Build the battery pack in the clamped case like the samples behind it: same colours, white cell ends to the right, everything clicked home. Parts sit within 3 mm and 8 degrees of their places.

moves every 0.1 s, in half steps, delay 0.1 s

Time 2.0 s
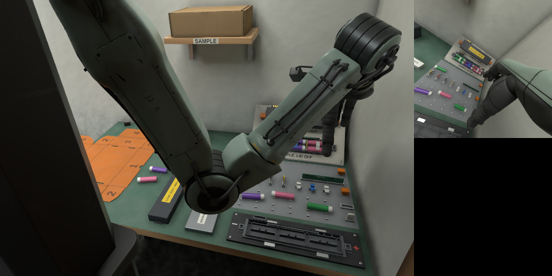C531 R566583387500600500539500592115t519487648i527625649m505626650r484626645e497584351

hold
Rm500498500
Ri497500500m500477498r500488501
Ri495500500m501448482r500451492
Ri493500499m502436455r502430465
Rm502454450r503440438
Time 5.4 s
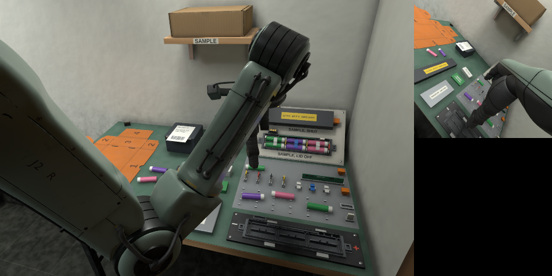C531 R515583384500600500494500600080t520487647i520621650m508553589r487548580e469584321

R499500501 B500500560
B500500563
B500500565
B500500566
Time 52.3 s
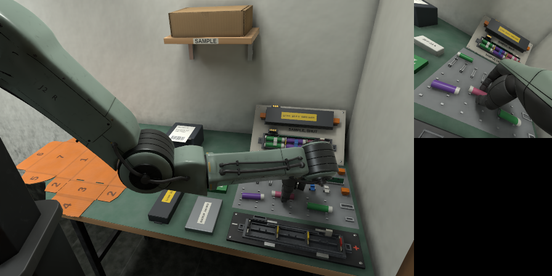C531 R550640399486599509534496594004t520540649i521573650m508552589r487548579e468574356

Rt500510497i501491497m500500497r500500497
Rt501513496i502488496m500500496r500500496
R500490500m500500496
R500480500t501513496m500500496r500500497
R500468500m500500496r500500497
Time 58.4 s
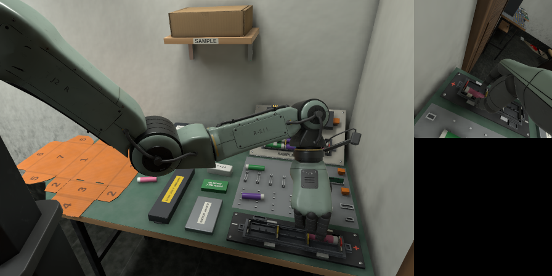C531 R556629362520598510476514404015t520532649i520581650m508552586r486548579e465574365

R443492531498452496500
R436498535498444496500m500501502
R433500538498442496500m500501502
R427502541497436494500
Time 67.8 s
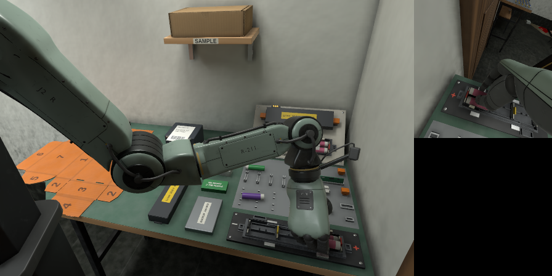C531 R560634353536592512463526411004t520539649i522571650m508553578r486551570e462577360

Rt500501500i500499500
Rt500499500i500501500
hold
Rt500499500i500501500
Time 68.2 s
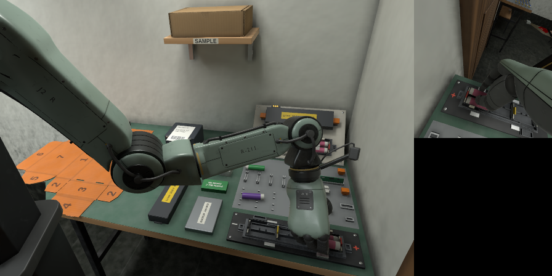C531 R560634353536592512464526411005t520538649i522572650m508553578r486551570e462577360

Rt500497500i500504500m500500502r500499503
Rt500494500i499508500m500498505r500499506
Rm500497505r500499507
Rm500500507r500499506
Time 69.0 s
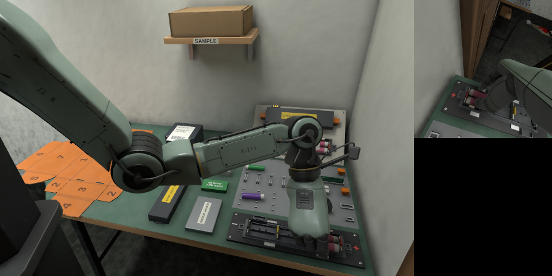C531 R560632353536592512464526411015t519532649i521580650m508552588r486548579e462577360

R490472516496466502500
R481478529492440503500
R477490536489426503500
R477498539489418503500
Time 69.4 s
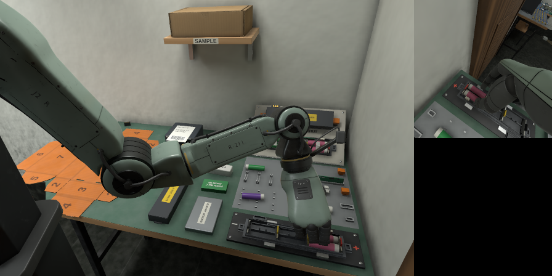C531 R556628359527594520501520402015t519532649i521580650m508552589r486548580e453581359

R477500539489418503500
R478500540490420502500
R478500540492420503500
R477500539492422503500
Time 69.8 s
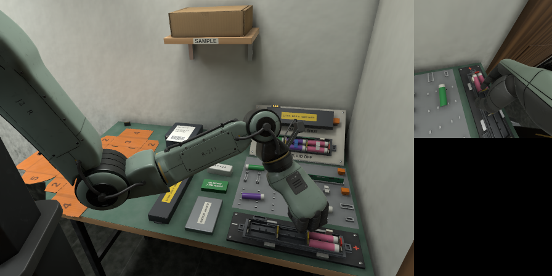C531 R550628368510597524559513420015t519532649i521580650m508552589r486548580e441586357

R478500537490424502500
R480500539490426502500
R480500539492426503500
R478500537493428499500
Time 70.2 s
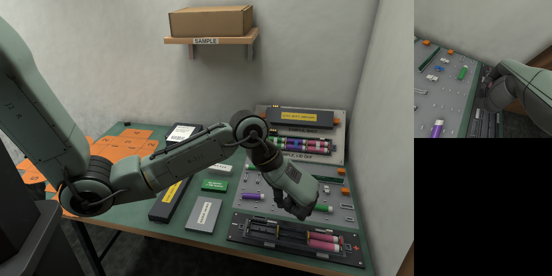C531 R545628376496598517593510465015t519532649i521580650m508552589r486548580e435587355

R477500536497430494500
R477502536500430492500
R477500536500428492500
R477500536498428490500
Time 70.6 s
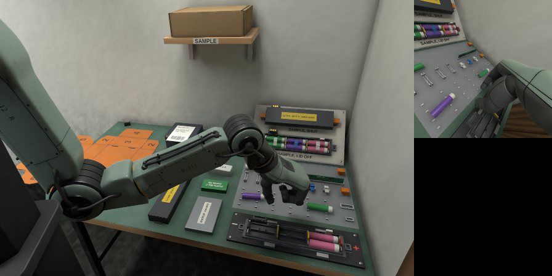C531 R540628384494599511598504519015t519532649i521580650m508552589r486548580e432588354

R477500536498430490500
R474502536500428492500
R475500537498426493500
R475502537498424493500
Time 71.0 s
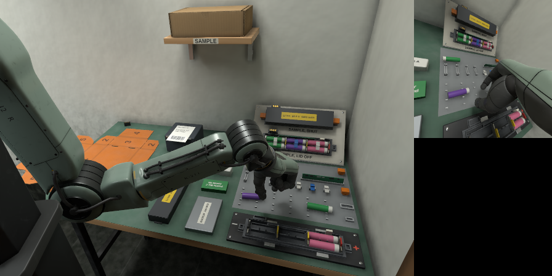C531 R534628392497600506573499568015t519532649i521580650m508552589r486548580e434588353

R474502539500422492500
R475516534498430493500
R481532529498442493500
R488530519500464497500
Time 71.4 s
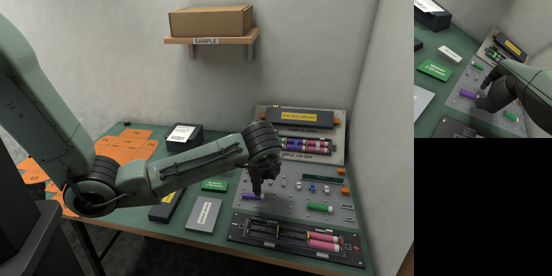C531 R529632399502600503528496596015t519532649i521580650m508552589r486548580e440586355

R494516506
hold
R499502499
R500500500500500500500
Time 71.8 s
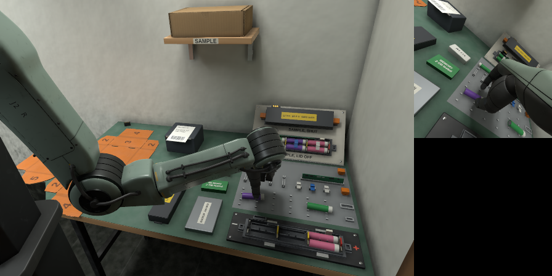C531 R529634400501600503523496597015t519532649i521580650m508552589r486548580e441586355

hold
hold
R494504500
R486510497
R486516497
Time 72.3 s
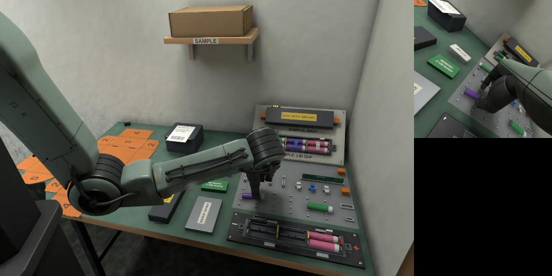C531 R527635400501600503523496597015t519532649i521580650m508552589r486548580e440586355

R494520500
R499520501
R501518501
R500512500
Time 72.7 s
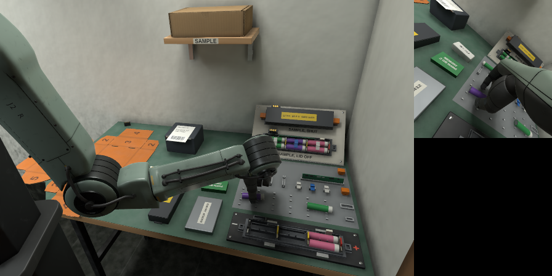C531 R527639400501600503523496597015t519532649i521580650m508552589r486548580e439587355

R500504500500498500500
hold
hold
Rt500502500i500498500
Rt500505500i500496500
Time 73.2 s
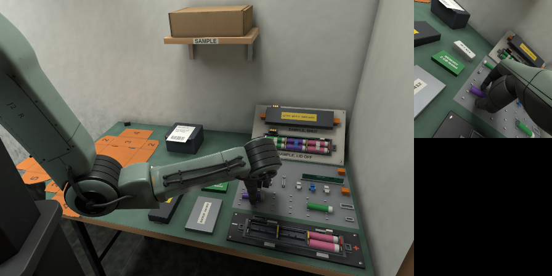C531 R527640400501600503522497598014t519532649i521580650m508552589r486548580e440586355

Ri500496500
Rt500505500i500496500
Rt500505500i500495500
Rt500505500
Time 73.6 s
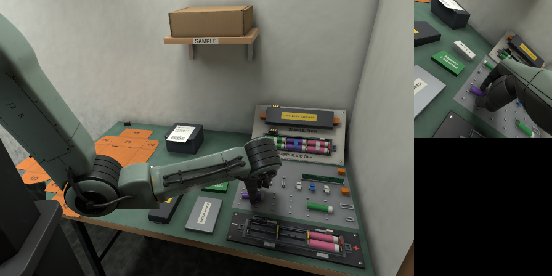C531 R527640400501600503522497598008t519536649i521575650m508552589r486548580e440586355

Rt500506500i500495500
Rt500506499i501495500
Rt500504498i500497499
Rt501509497i501493497m500500498r500500498
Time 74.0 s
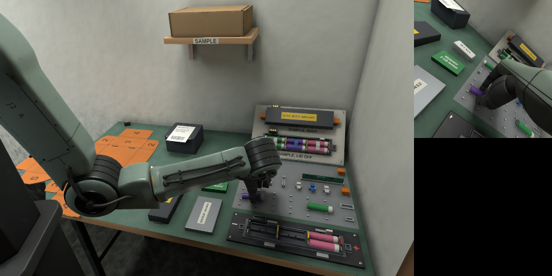C531 R527640400501600503522497598004t519539649i521572651m507552589r486548580e440586355

Rt501513496i502488496m501500496r500500496
Ri502488496
R500498500t501513496m500500496r500500496
R500490500m500500496r500500497
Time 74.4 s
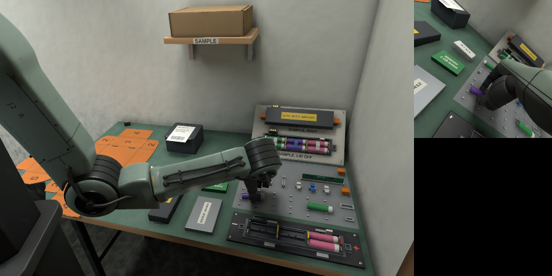C531 R527640400501600503522497598003t519540648i521571650m508552585r486548575e440586355

R500478500m500500496r500500497
R500466500m500500496r500501497
R503456494500502500500
R511454477t502512497m500500496r500501497
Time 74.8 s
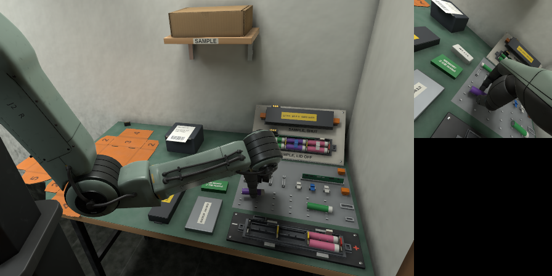C531 R527633400501600503522496597003t519540648i521572650m508553580r486549572e440586355

R523460456500504500500
R537478430500508500500m500501497r500501497
R546494411501508501500
R549500406500508500500
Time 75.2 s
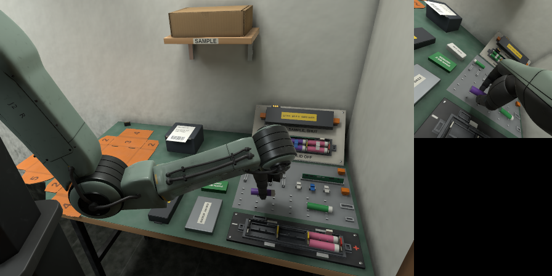C531 R534627385502600504527496596003t519540648i521572650m508553577r486550568e445585351

R546500408499510501500m500501499r500501499
R542500416499510501500
R537502430499506499500
R522512457499504499500
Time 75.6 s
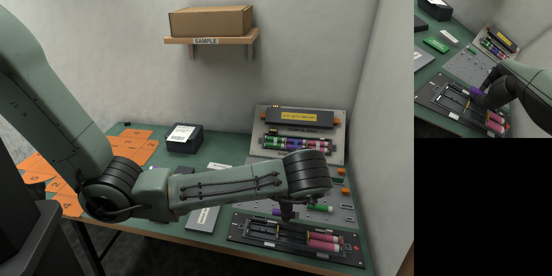C531 R544627367502600504533495594004t519540649i521572650m508554576r486551567e453581345

R509516481
R503510494
hold
hold
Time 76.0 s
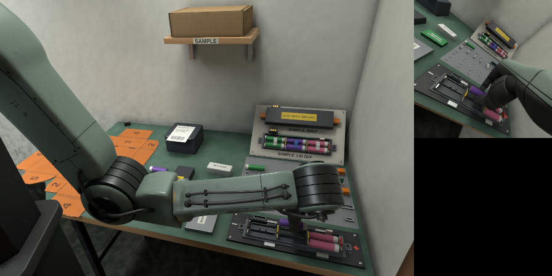C531 R545630364502600504534496594004t519540649i521572650m508554576r486551567e454581344

hold
R500502500499502501500
R500506500499504501500
R500520500
R500530500
